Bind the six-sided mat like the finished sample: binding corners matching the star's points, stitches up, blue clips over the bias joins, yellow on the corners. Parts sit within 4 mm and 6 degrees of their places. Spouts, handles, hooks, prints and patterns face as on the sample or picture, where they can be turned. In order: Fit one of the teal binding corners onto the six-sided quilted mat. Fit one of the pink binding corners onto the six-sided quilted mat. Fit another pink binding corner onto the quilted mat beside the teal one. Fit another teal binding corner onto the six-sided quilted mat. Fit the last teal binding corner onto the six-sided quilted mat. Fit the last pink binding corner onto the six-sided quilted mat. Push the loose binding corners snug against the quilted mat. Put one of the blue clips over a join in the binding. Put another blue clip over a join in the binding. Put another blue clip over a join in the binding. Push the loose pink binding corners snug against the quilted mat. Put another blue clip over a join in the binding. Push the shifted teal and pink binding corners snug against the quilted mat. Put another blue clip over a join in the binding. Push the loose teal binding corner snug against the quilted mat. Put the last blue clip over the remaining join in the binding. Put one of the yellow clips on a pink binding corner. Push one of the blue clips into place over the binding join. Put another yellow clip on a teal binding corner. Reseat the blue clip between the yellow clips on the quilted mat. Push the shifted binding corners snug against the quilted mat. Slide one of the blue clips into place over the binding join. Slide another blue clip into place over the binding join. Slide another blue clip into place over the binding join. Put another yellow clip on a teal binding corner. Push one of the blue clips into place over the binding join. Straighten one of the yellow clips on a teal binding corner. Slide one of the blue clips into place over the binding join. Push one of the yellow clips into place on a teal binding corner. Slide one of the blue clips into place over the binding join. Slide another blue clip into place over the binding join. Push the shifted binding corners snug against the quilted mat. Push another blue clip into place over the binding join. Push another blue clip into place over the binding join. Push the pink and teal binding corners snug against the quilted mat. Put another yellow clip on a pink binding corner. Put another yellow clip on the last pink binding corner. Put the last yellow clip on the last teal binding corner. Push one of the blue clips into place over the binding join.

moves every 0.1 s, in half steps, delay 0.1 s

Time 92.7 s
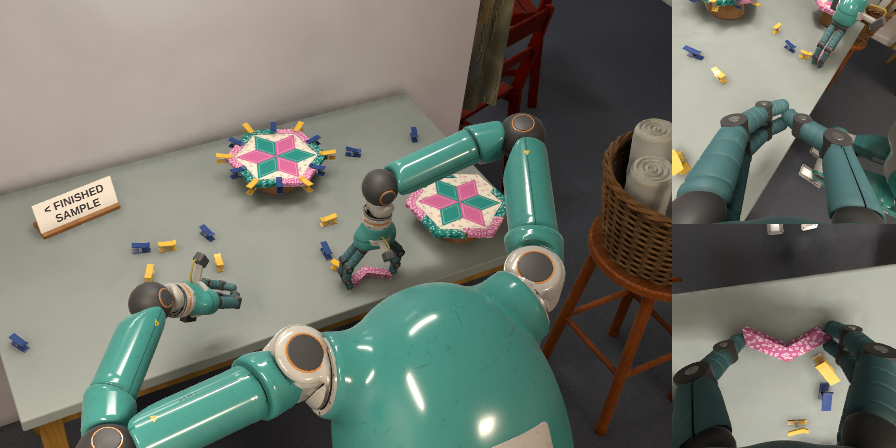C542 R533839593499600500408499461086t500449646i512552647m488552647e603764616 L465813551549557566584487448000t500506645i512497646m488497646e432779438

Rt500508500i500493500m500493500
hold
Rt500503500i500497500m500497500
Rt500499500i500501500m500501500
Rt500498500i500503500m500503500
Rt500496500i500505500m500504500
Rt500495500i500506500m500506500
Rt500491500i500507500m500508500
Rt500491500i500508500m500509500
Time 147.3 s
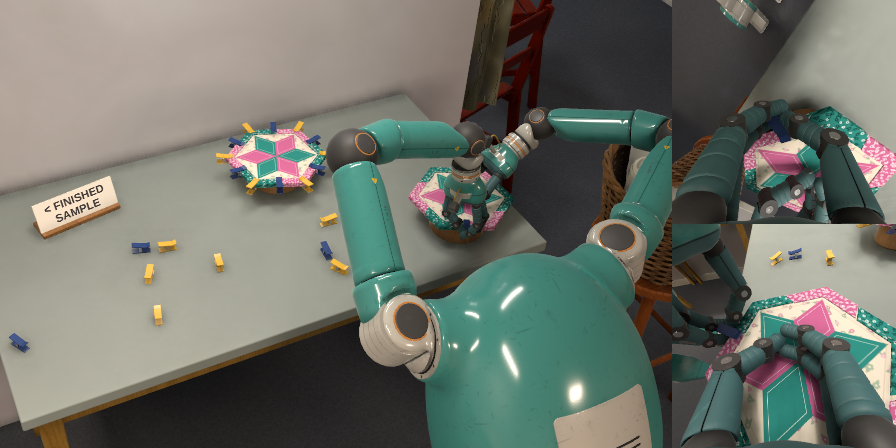C542 R583822639429557458456511589000t500493644i512504646m488500641e686768625 L584826615511599497412511546000t500502644i512496646m488484649e518747576

hold
hold
hold
hold
R503502494t500499501i500501500m500507505 L499500507t500494497i500505498m500513496
R503480494t500492502i500507501m500514506 L500500500t500499500i500501500m500501500
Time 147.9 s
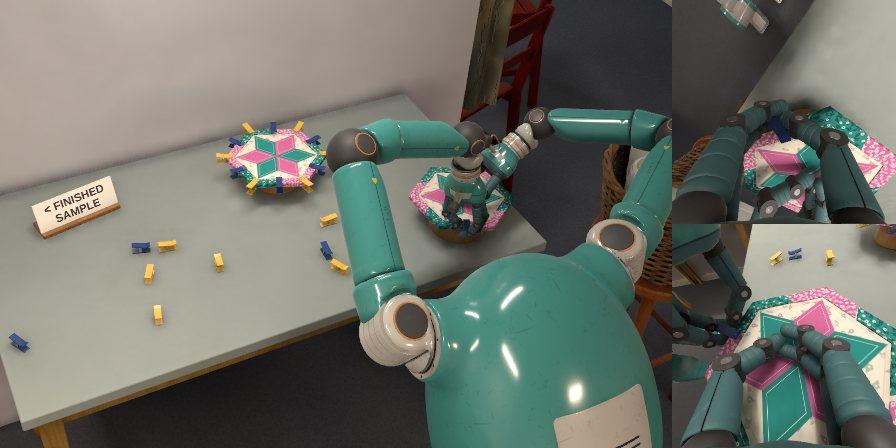C542 R584822639430557458456512589000t500493644i512504646m488502643e686768624 L584826615511599498412511546000t500502644i512496646m488484649e518747576

R498478496t500484502i500515501m500521504 L499502498t500501500i500498500m500498500
Rt500482501i500516501m500519502 L499502498t500502500i500497500m500497500
R500498500t500488500m500513500 L501500488t500503499i500496499m500496499
Rt500495500i500507500m500506500 L502498478t500509500i500492500m500495499
Rm500501500 L503490471t500517501i500485501m500490498
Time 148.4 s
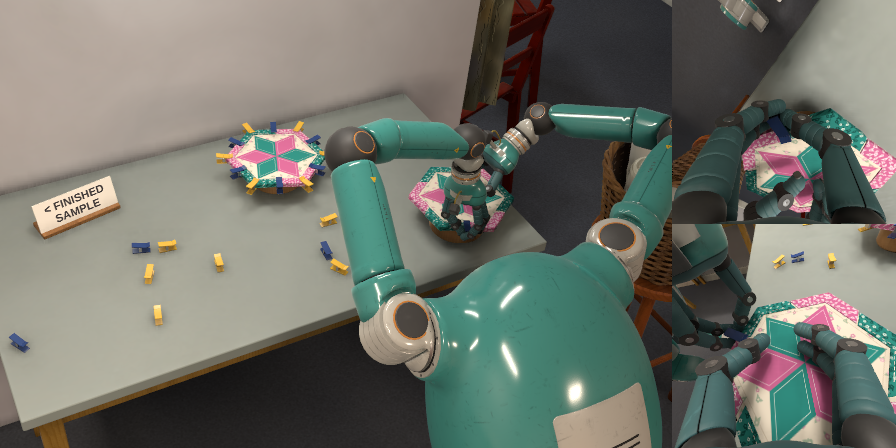C542 R584819638430557457456513589030t500475645i512520647m488523647e686767624 L584826613511599499411510545001t500505644i512493646m488481649e518746575

Rt500501500 L500482470502502499500t500516501m500496498
Rm500499500 L491470475504508498500t500511501m500500498
L479462482505518497500
R500500500t500501500m500499500 L464472483511532494500i500498500
R500498500 L448486480516546491500
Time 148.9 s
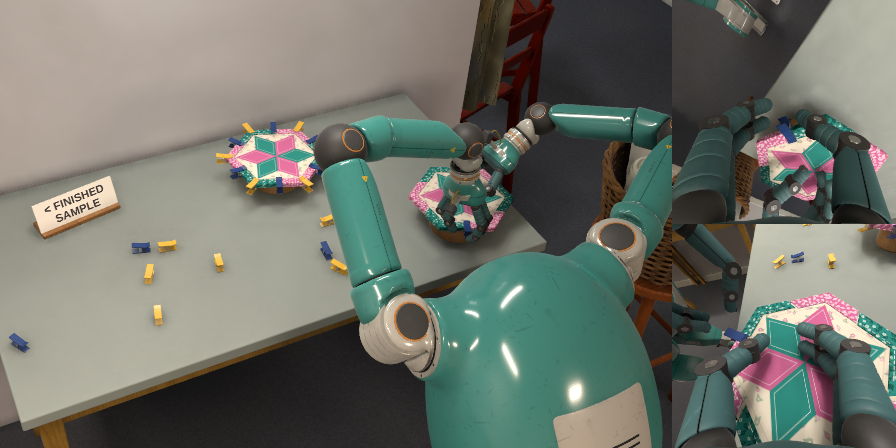C542 R584819638430557457456513589030t500476646i512522647m488523647e686767624 L580818607513599502419510557027t500522645i512479647m488477647e509741569

R499492503504498498500t500501500m500498500 L438496477519554494500t500501500m500501500
R494486501510496497500t500501500m500499500 L435496476522558495500
R468486492517490493500 L433498477525560496500e415516444
R440492482527486490500 L433496477526558497500
R412498472535478485500 L430496476527558499500
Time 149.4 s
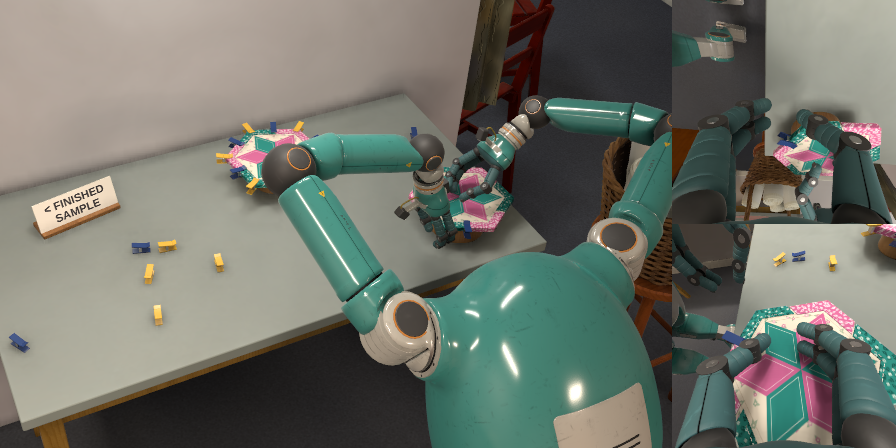C542 R577816637436566461451504587028t500477645i512522647m488522647e681765626 L563817601523596515459496591027t500523645i512478647m488478647e486745555

R400502466541474483500 L431498478527558499500
R392506465543470479500 L432498480528560501500
R392508465540468478500e358454520 L432498480530558504500
R390512464539466479500e346454506 L430496481532556505500
R390514464538466477500e340462491 L430496481533556507500
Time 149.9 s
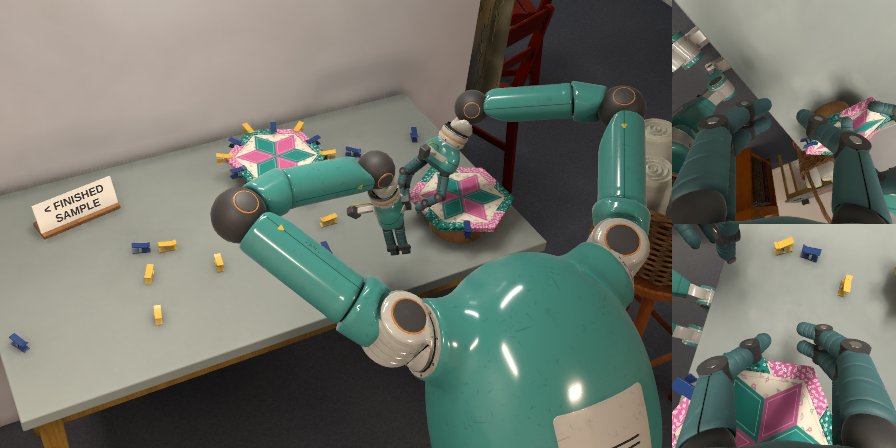C542 R550818628459588474427486567028t500477645i512522647m488522647e647754633 L545816596532591526510470595028t500523645i512478647m488478647e468755534

R390518464534464475500e333476477 L431496483534556509500
R392520465531462474500e334492462 L431496483534556509500
R392524465530462475500e332504446 L431496483535554510500
R391528463527462474500e334520428 L430496481536554512500
R402530466522466474500e350536420 L432496480537552514500
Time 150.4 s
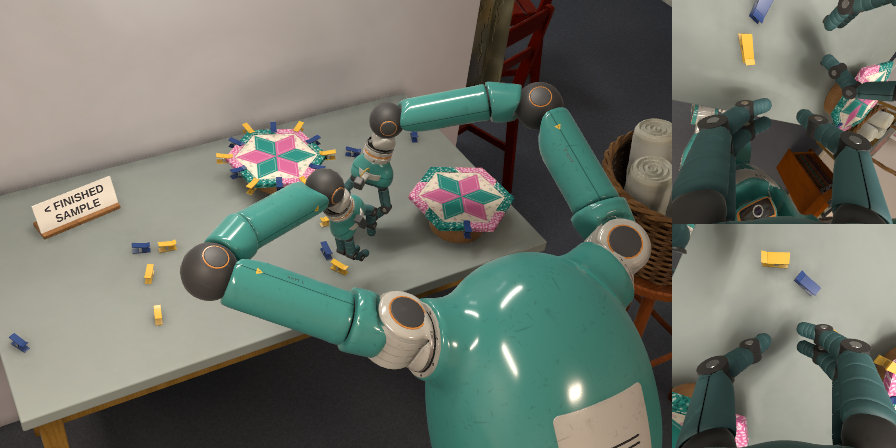C542 R524824620485598490408490538028t500477645i512522647m488522647e611752626 L528814592539585536551448568028t500523645i512478647m488478647e461761513

R421530472517470477500e375546420 L433498477540550515500
R449524482511480487500 L437496473541550517500
R472520490506490494500 L438496470542550518500
R488510499504498498500 L441496466542548518500
R497504499 L442498461543546520500
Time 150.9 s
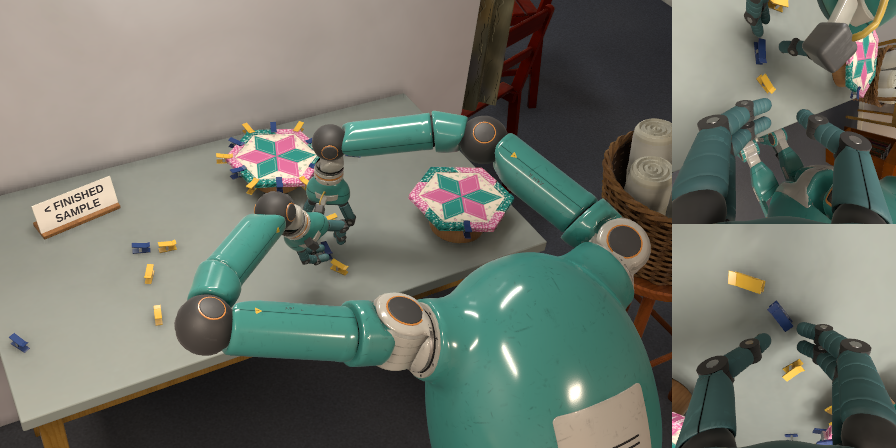C542 R509830615502600500402502519028t500477645i512522647m488522647e583762609 L509813584547574547581442510028t500523645i512478647m488478647e463766484

L441500459544544522500
L441500459545544524500
L442502461546542525500e525518441
L445502462544540526500
L450504466540534524500
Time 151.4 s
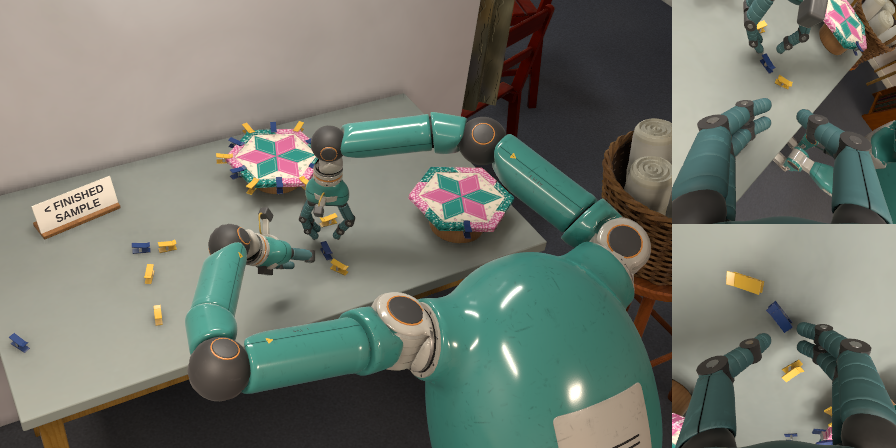C542 R509830615501600501402501519028t500477645i512522647m488522647e583762609 L495813575552565556585463463028t500523645i512478647m488478647e469768469

L457506471534528520500
L471506479524520514500
L483504489515512510500
L493502495507506505500
hold
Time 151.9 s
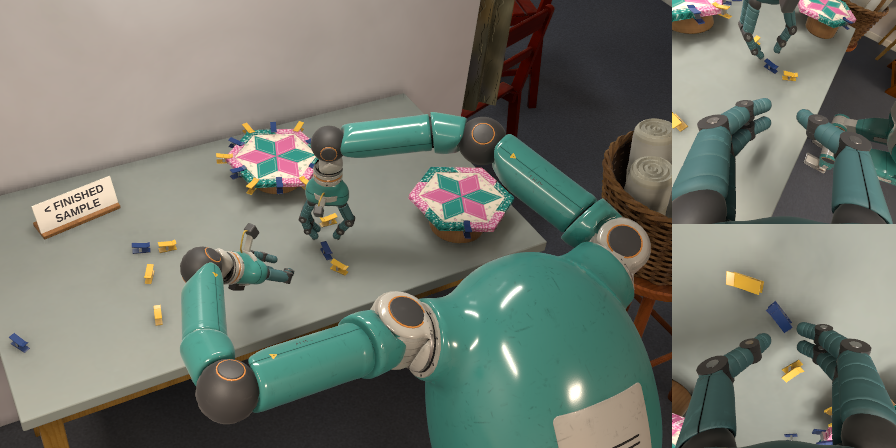C542 R509830615501600501402501519028t500477645i512522647m488522647e583762609 L486814569554558560580486441028t500523645i512478647m488478647e472771462

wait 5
L499500498
hold
hold
hold
R498508501498496501500 Lt500496500i500506500m500505500
R498520501499494503500
R500532500 Lt500496500m500505500
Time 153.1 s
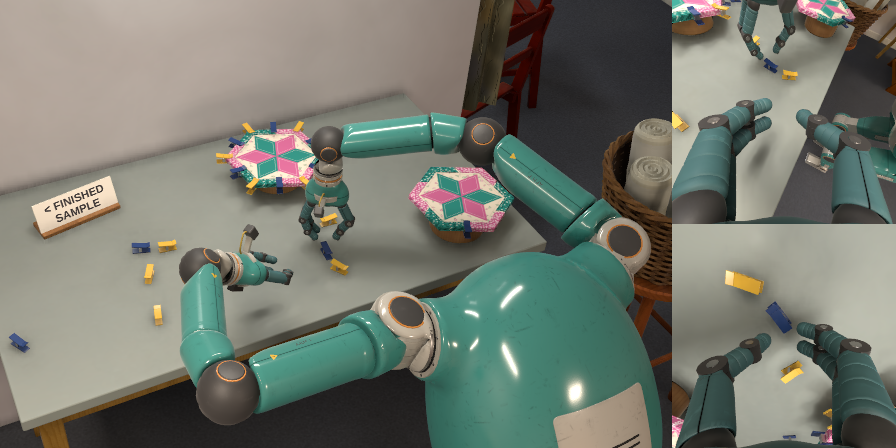C542 R509831615501600500402501517028t500477645i512522647m488522647e583762609 L486814569555558560579486441024t500521645i512480647m488480647e472771462

R500538500 Lt500496500i500506500m500505500
R500534500 Lt500496500i500506500m500505500
R500522500 Lt500496500i500506500m500505500
R500510500 Lt500496500i500506500m500505500
Lt500496500i500506500m500505500
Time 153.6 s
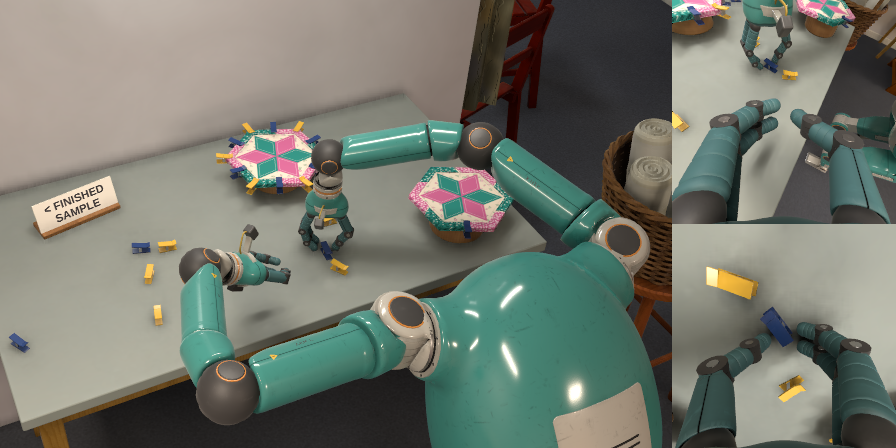C542 R509839615500600500401500517028t500477645i512522647m488522647e583766611 L486814569555558560579486441009t500515645i512489647m488487647e472771462

Lt500496501i500506500m500505500
Lt500496500m500505500
Rt500504500i500496500m500496500 Lt500495500m500505500
Rt500505500i500495500m500495500 Lt500494500m500505500
Rt500505500i500495500m500495500 Lt500499500i500502500m500501500
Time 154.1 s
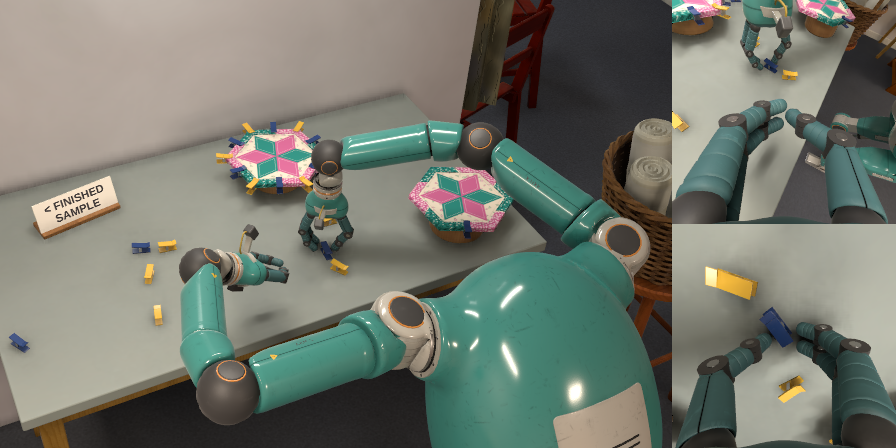C542 R509839615500600500401500517025t500478645i512521647m488521647e583766611 L486814569555558560579486441000t500509645i512495647m488493647e472771462

Rt500505500i500495500m500495500 Lt500493497i500506497m500506497
Rt500505500i500495500m500495500 Lt500486492i500512494m500512494
Rt500505500i500495500m500495500 Lt500476485i500519489m500520489
Rt500505500i500495500m500495500 Lt500482490i500515492m500515493
Rt500505500i500495500m500495500 Lt500489494i500509495m500508496
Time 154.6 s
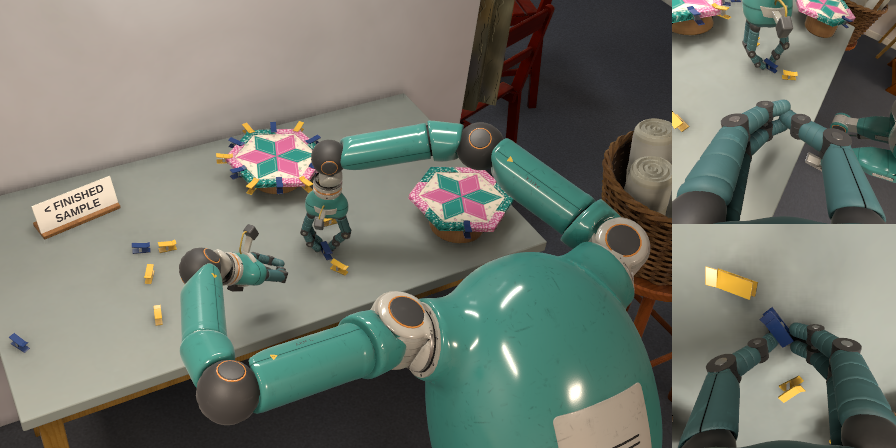C542 R509839615500600500401500517009t500487645i512513647m488513647e583766611 L486814569555558560579486441000t500503643i512499645m488499645e472771462

Rt500505500i500495500m500495500 Lt500497498i500503498m500502499
Rt500505500i500495500m500495500 Lt500502501i500498501m500498501
Rt500505500i500495500m500495500
Rt500501500i500499500m500497500 Lt500501500
Rt500503498i500496498m500498499
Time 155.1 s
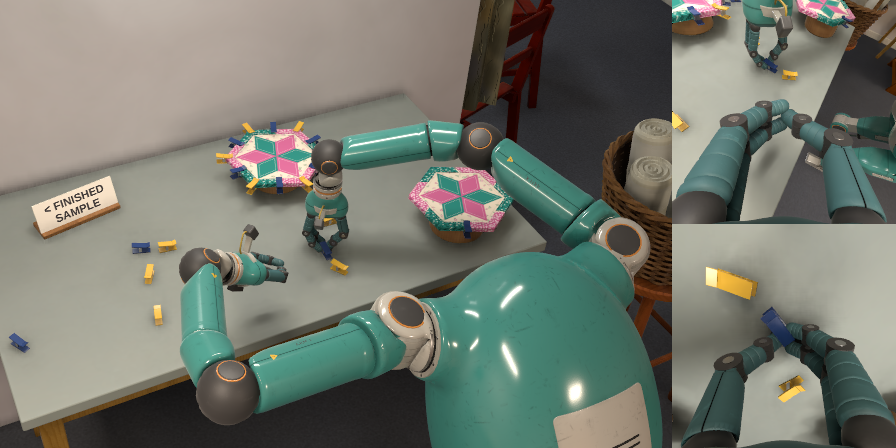C542 R509839615500600500401500517000t500491646i512510648m488507647e583766611 L486814569555558560579486441000t500505644i512497646m488497646e472771462

Rt500505497i500494497m500498498
hold
Rt500506498i500493498m500497499
R503490501m500498500
R504476500500502500500 L501500502
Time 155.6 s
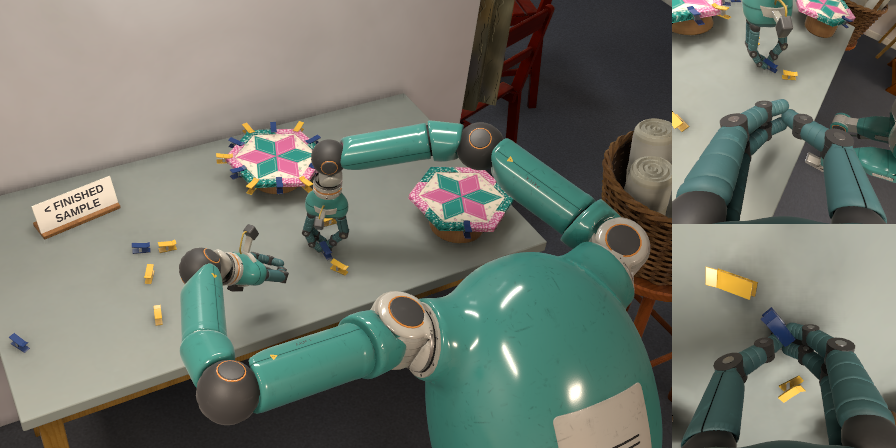C542 R509838615500600500401500517000t500493645i512510647m488504645e583766611 L486814569555558560579486441000t500506644i512497646m488497646e472771462

R514468501500510500500i500492497 L509496509500502500500
R531470503500522500500e528460514 L523492517
R556472506502536499500 L542488532500506500500t500499500i500501500
R576474506502550499500 L562484548498508501500
R589476509502558499500 L580486564498510501500m500501500
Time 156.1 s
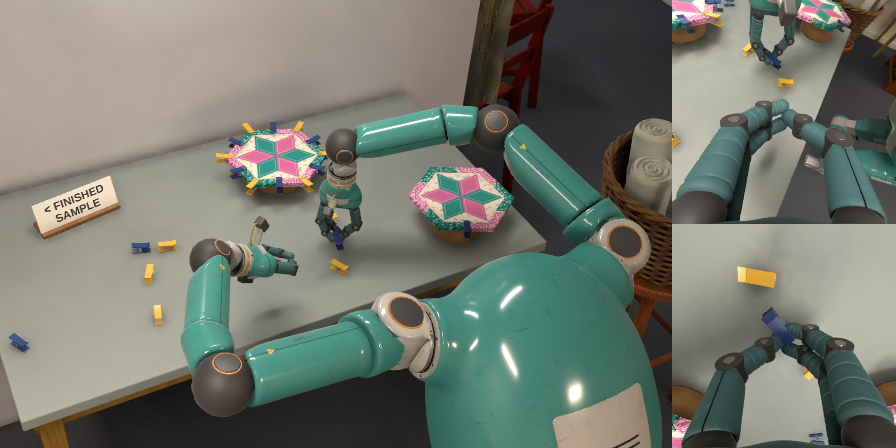C542 R518831616500600501407500536000t500493645i512510648m488504645e589758614 L493812574557559558578486438000t500506644i512497646m488497646e470771465

R596476509502562499500e581436524 L595488574499512503500
R595476508502562499500e580436514 L598490576501514502500i500501499
R595476508502564499500e584450516 L599492578500514500500
R596478509502564499500e589476527 L599496578500514500500
R596476509503564501500e596488530 L601498582501512502500
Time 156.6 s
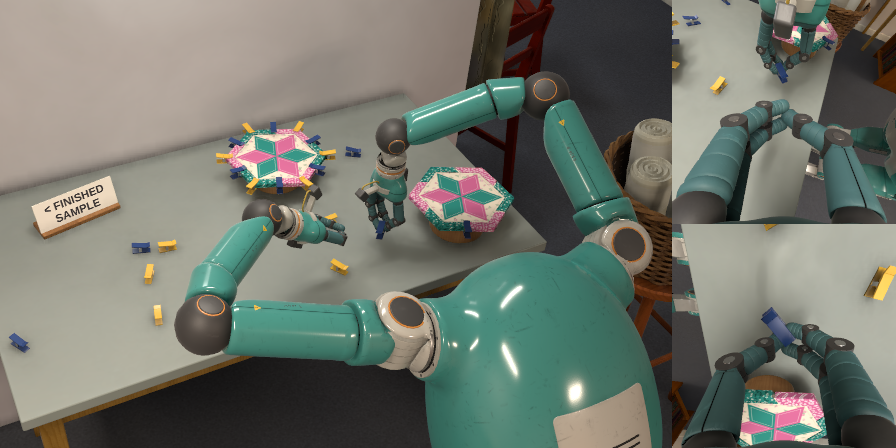C542 R543825618501600503441498581000t500493645i512510648m488504645e611742620 L519809593563560550570486430000t500506644i512497646m488497646e461766489

R595476508503562501500e597498527 L600500580500512500500
R595476508504564500500e597506525 L601502577500514500500e514476636
R596484509504564498500e596514523 L598506576502514499500e528478632
R596488509503564501500e597516516 L599506578502512499500e538486629
R596492509503564501500e599520510 L599510578502512499500e545498626
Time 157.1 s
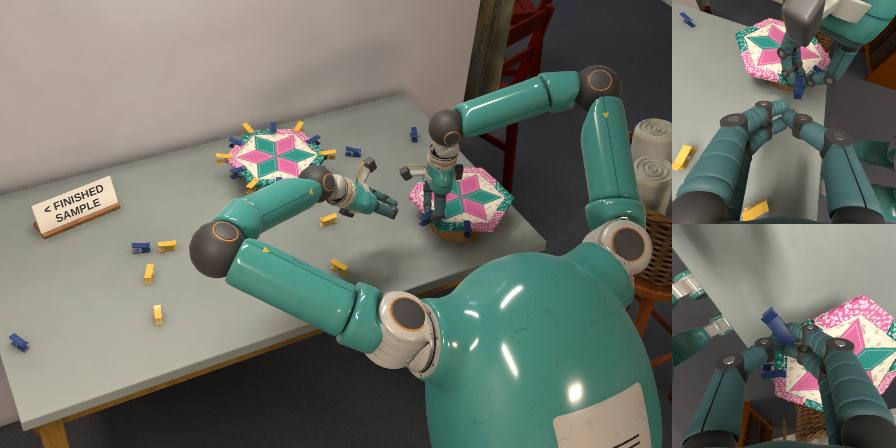C542 R572819621502600505502495600000t500493645i512510648m488504645e643743628 L549810616569560541559486421000t500506644i512497646m488497646e465760533

R596494509504562500500e596516500 L598510576502512499500e556506620
R595498508504564500500e596520493 L599512578502512499500e561512617
R595500508504564503500e598526488 L598516576502512499500e570522608
R596502509504564503500 L597522575504512498500e571532598
R596504509504562503500t500504498i500491496 L590526570504512498500e573542588
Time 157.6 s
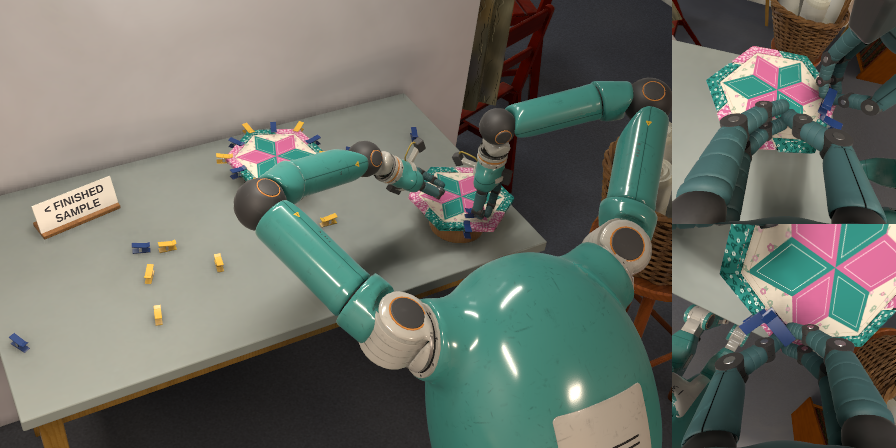C542 R598818623503600507558492581000t500493645i512510648m488504645e670749625 L576814636574558533549486414000t500506644i512497646m488497646e483765563

R588508507504558503500 L570532553504510498500e560540565
R581514506504554503500 L547538536502506499500e542540543
R565524506504544500500 L525536521e522530524
R545534503503532501500 L508536507
R517530507502516499500 L499532498
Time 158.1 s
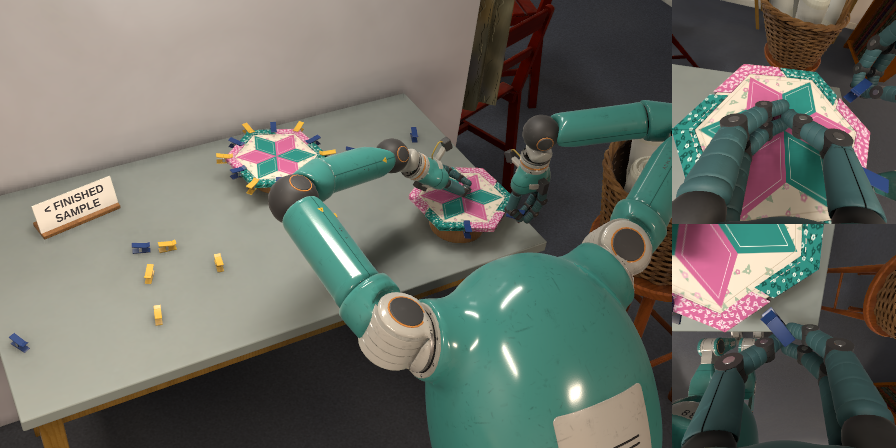C542 R617823625504600509587492548000t500493645i512509647m488504645e689757617 L587821645577557531545488411000t500506644i512497646m488500644e493774573

R498522508500506500500 L498538496t500498500
R492514507
Lt500498500
L498536492t500498499m500496503
R499500503 Lt500499499m500495503
hold
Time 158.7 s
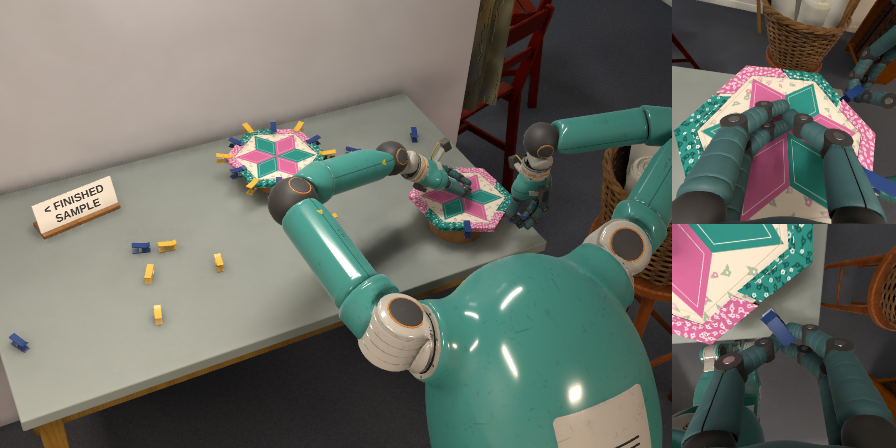C542 R617827626504600509588492546000t500493645i512509647m488504645e689757618 L587822646577555532545488412000t500507645i512498646m488502643e492775573

hold
R498500505 Li500501500
hold
L498536492t500499499m500494503
R499500503
hold
Lt500499500
R495500503502502499500 Lt500499500
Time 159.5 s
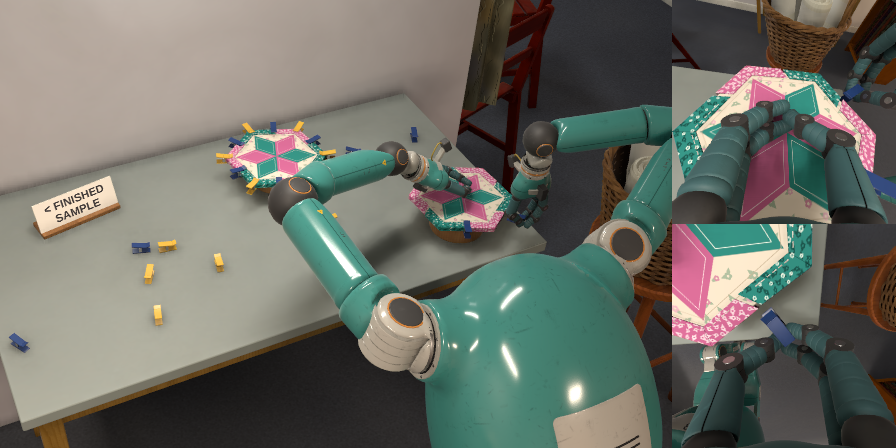C542 R617826626504600509588492546000t500493645i512509647m488504645e688757618 L588822646577555532545488412000t500507644i512498646m488501642e493775573

R486498503503502496500 Lt500500501m500494504
R479498507503502496500 Lt500500499
R480498509 Lt500500499
R480500513
R476500515 Lm500493504
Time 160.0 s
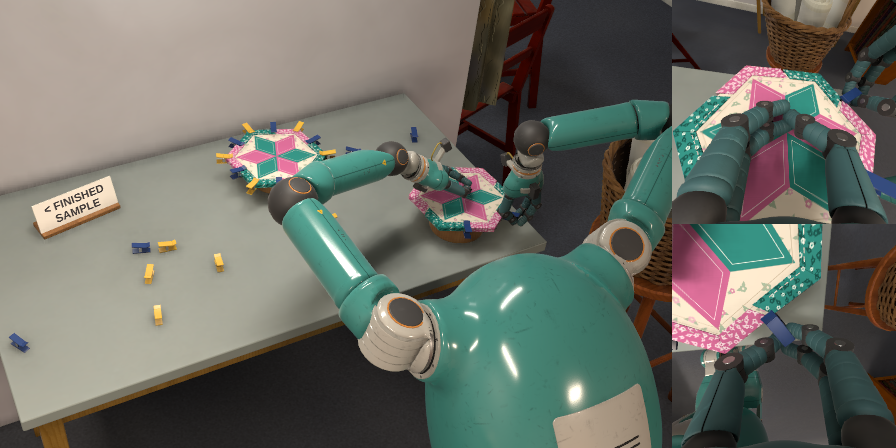C542 R613826627506599511589490545000t500493645i512509647m488504645e684755621 L588822646577555532545488412000t500508644i512498646m488501642e493775573

R476500515
R471498518t500502499 Lt500500501
R475500516
R485500510
Rt500503499i500491497
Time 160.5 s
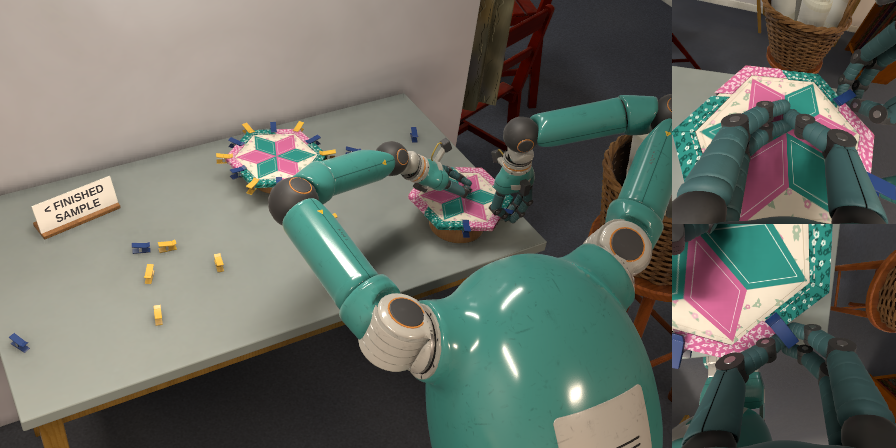C542 R609826629507599510589489545000t500495644i512512648m488504646e678754624 L588822646577556532545488412000t500508644i512498646m488500642e493775573

hold
R488500511
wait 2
R491500509t500501500i500495499m500499500
R495500507t500499500i500499500m500499500
R497500504t500498500i500502500m500502500
R501500502t500497500i500503500m500503500 L498530492
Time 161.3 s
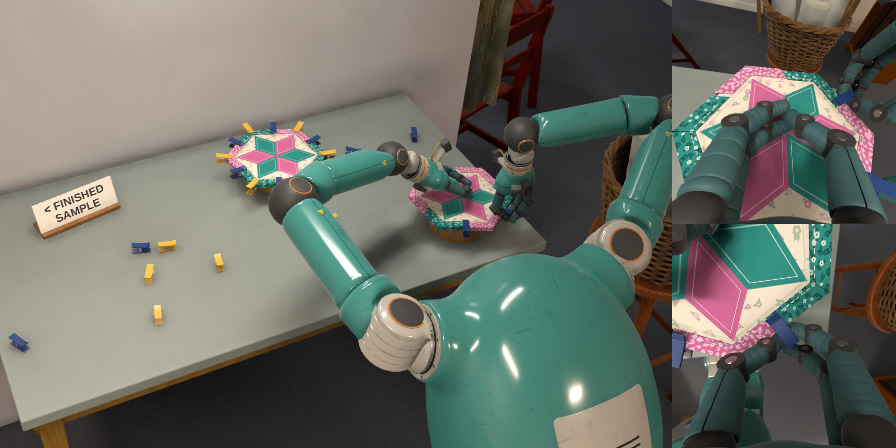C542 R609826629506599510589490545000t500495644i512513648m488505646e679754623 L588822646577555532545488412000t500508644i512498646m488501642e493775573

R510500497t500496500i500504500m500505500 L498506492
R519500492t500490500i500508499m500509500 L496482493
R525490487t500484501i500510499m500514501 L497480495
R526478486i500506499 L499484498m500498501
R515466499497492499500 Lt500496498i500503499m500504499
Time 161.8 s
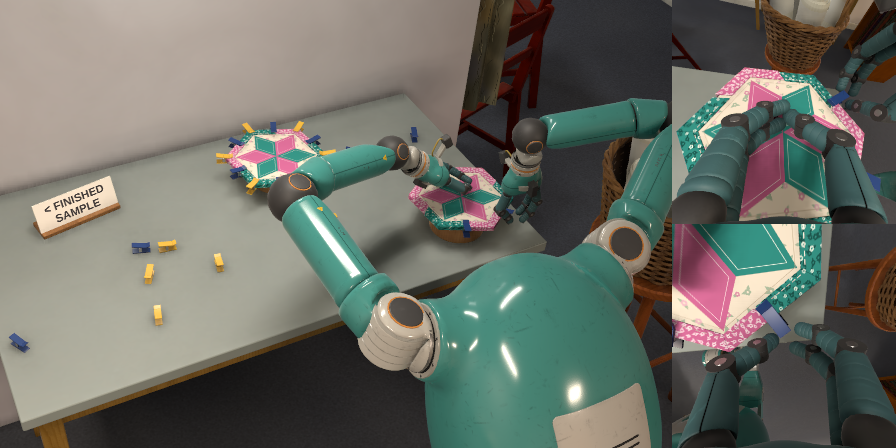C542 R613824627506599511589490545018t500483645i512521647m488515646e683755621 L587819645576557530545487411000t500508644i512498646m488495646e492772573

R502460517496482497500m500504500 Lt500486492i500511494m500512494
R489468538496466497500 Lt500477485i500518489m500519490
R483484552494452497500 Lt500483490i500514492m500514493
R481492565494442497500 Lt500491495i500508496m500507497
R479494570494438497500 Lt500498499i500502499m500501500
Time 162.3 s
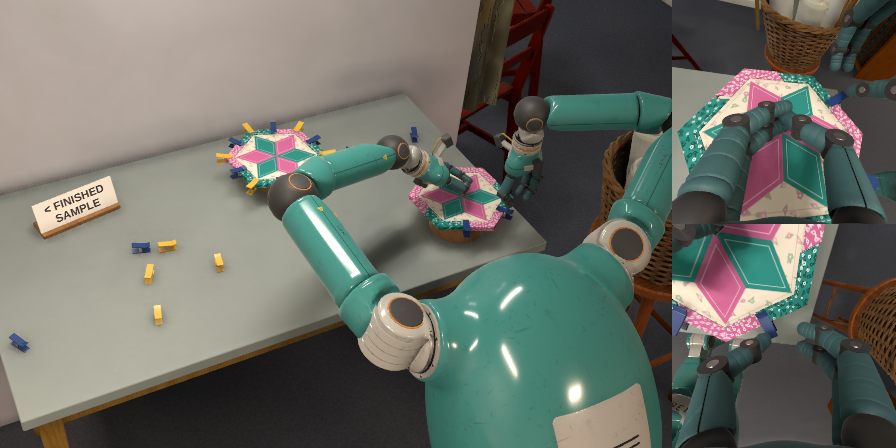C542 R612816635505600508572491569028t500477646i512522647m488521647e684755620 L587819645576557530545487411000t500504642i512501644m488500644e493772573

R477494571494436497500 Lt500504502i500497502m500497502
R476494572495436498500 L499498498t500505501i500497501m500496501
R476494574495436498500 L499488489500498500500t500504501m500497501
R478494573495436498500 L503478476498492501500
R479494570496434500500e460500519 L527472458497482504500m500500501e519402481
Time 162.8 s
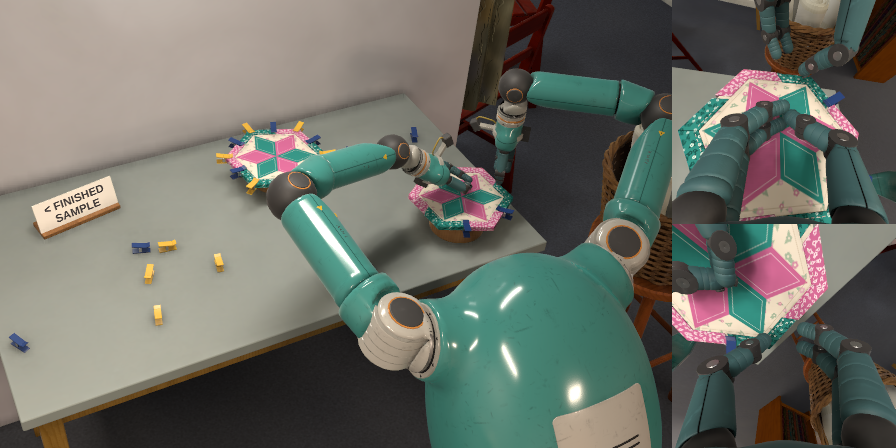C542 R606815655504600505522495597028t500477646i512522647m488521647e675756626 L587817643576557531546487412000t500509643i512498646m488496646e492770572

R478494569496436500500 L553472442497474504500t500490496i500507497m500508497
R481494562498444501500 L564478438498474501500t500480489i500515492m500516492
R486498553498452501500 L561488440497474499500t500476486i500519489m500519489
R485496547498456501500 L555488445497474499500t500484491i500513493m500513493e647366457
R490498535498466501500 L538492461500480500500t500492495i500507496m500507496e598424467
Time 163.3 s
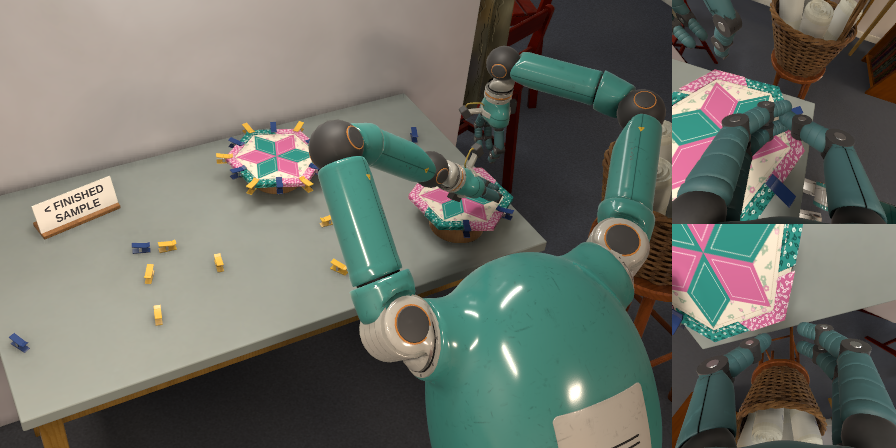C542 R600813673502600502467499595028t500477645i512522647m488521647e663758632 L602812627566560546566485426000t500503641i512500644m488500644e518729563

R491498525500476500500 L523498476503486501500t500499499i500502499m500502499e537478489
R492500523500480500500 L518502483500490500500t500505502i500497501m500497501e510498501
R492498523500480500500 L518504483499492498500i500497501m500497501e506500503
R494498523500480500500 L521504480499492498500m500497501e509502504
R494498522500480500500 L521502480500492500500e511500503
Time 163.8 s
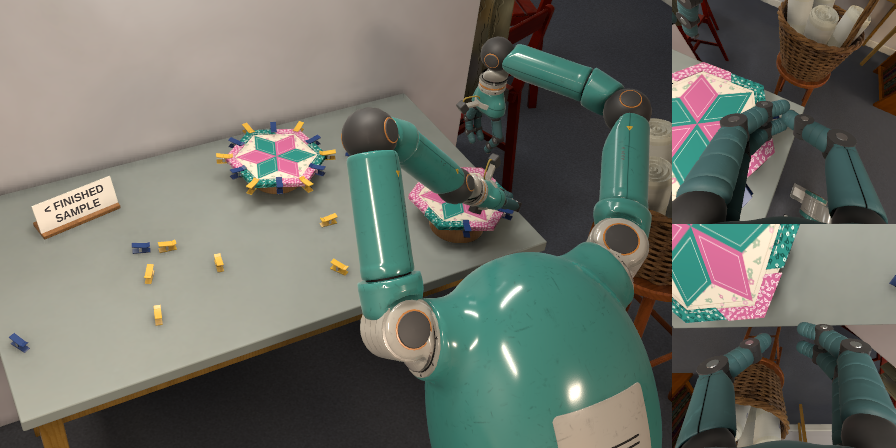C542 R598813679502600501449500586028t500477645i512522647m488521647e658759633 L607812621561559553573486433000t500506643i512498645m488497645e525726562

R489498533498470501500 L519504481500492500500t500502501m500499501e514500504
R483498552496454502500e442506511 L519508481500492500500e515504508
R480500563496446500500e425508509 L515510485500492500500t500492496i500507497m500508497
R480500559498448501500 Lt500482489i500515492m500516491
R485504547501458502500 L502500499t500477486i500519490m500519489
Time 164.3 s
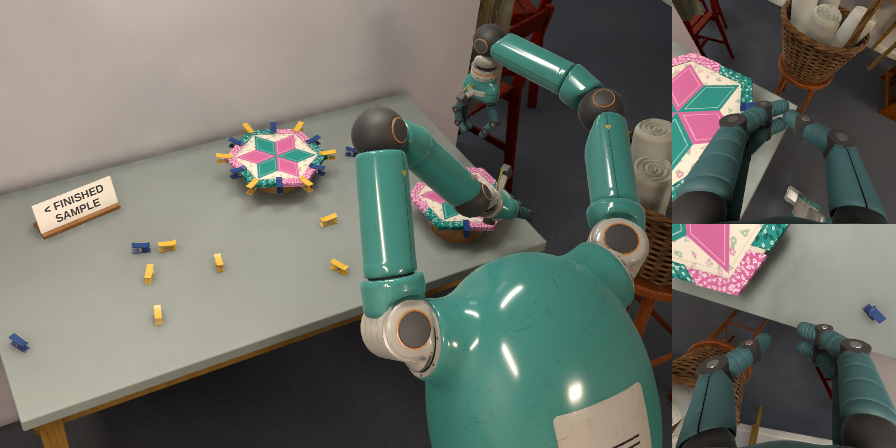C542 R594812692501600499420501560028t500477645i512522647m488521647e642761636 L611813617557559557577486438000t500505642i512499645m488499645e528726563

R492504532501472502500 Lt500485491i500513493m500513493
R495502516500484500500 Lt500492496i500507497m500507497
R498502505 Lt500499500i500501500m500502500
Lt500505502i500496501m500497501
Lt500506502i500496501m500497501
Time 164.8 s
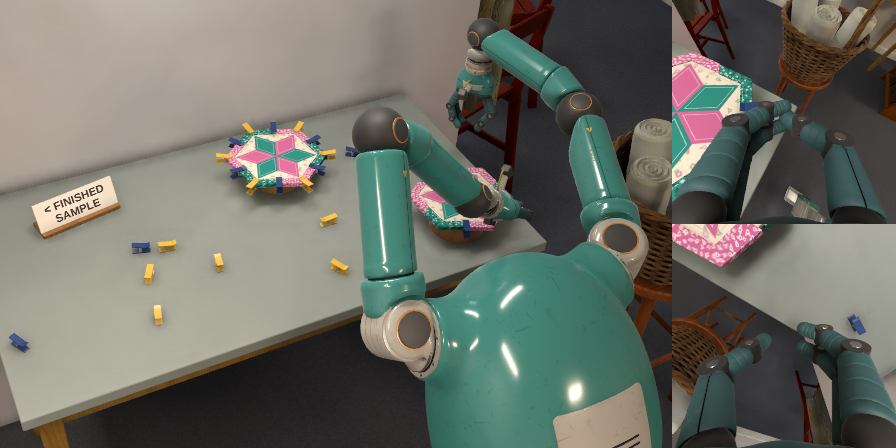C542 R593813696501600499412501548028t500477645i512522647m488521647e636764637 L611813617557559557577486438000t500505642i512499645m488498645e528726563

Li500497501
hold
Lt500497499i500503499m500502499
Lt500485493i500512495m500511495
R501500497 Lt500476486i500519489m500518490
Lt500480488i500516491m500516491
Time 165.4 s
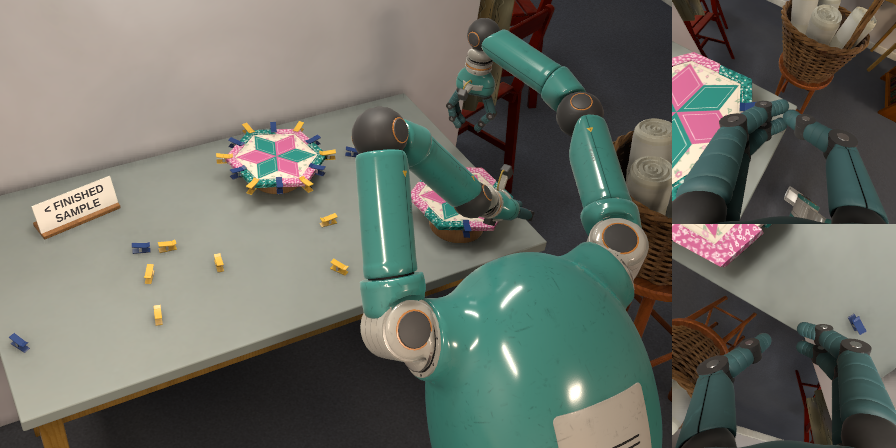C542 R593813696501600499412501548028t500477645i512522647m488521647e637764637 L611813617557559557577486438000t500505642i512499645m488499645e528726563

Lt500488494i500510495m500510495
Lt500496498i500504498m500504498
Lt500502501i500499501m500499501 B501501500
Lt500506502i500497501m500496501 B508503500
Li500497501m500497501 B521507500
B536511500
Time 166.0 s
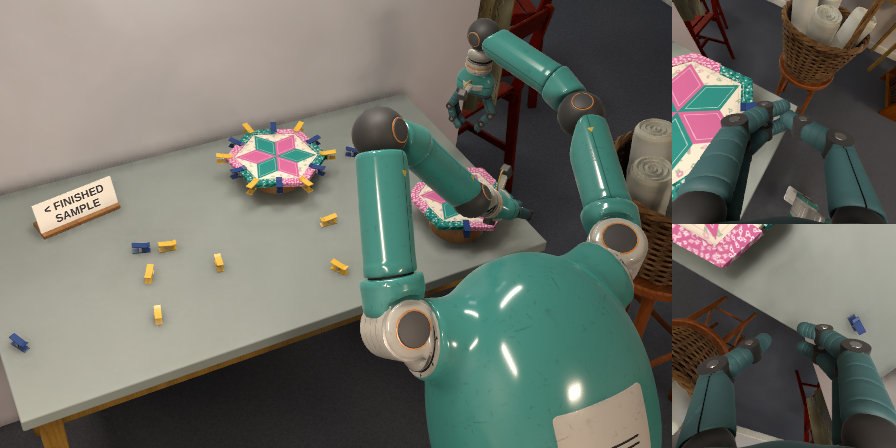C542 R592812697500600499412501548028t500477646i512522647m488521647e634763639 L610813618557559557577487438000t500506642i512498646m488497645e526726565

L494504506 B548515500
Lt500496499i500503499m500503499 B554517500
Lt500485493i500512494m500512494 B553517501
Lt500476486i500519489m500519489 B548516501
R502498499 Lt500480488i500516491m500516491 B538513500
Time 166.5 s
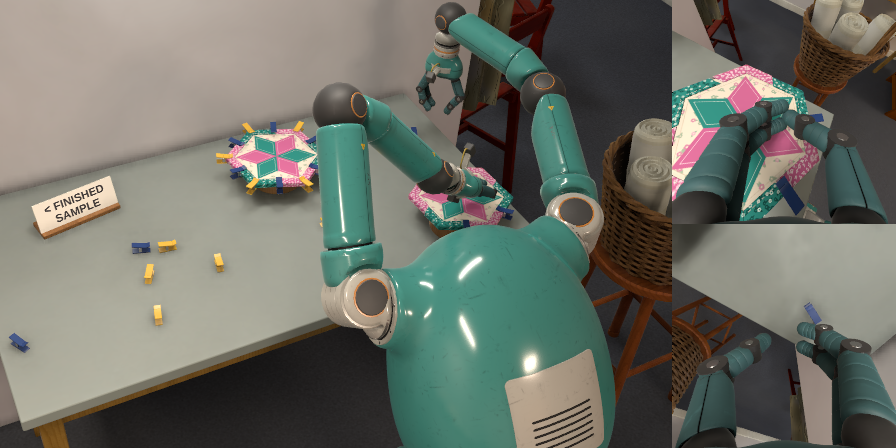C542 R572813717501600499412501548028t500477645i512522647m488521647e614763659 L590814638557559557577486438000t500504642i512499645m488498645e506726585

Lt500488493i500510494m500510495 B524508500
Lt500496498i500505498m500505498
Lt500502501i500500501m500500501
Lt500505502i500497501m500497501
Li500497501m500497501
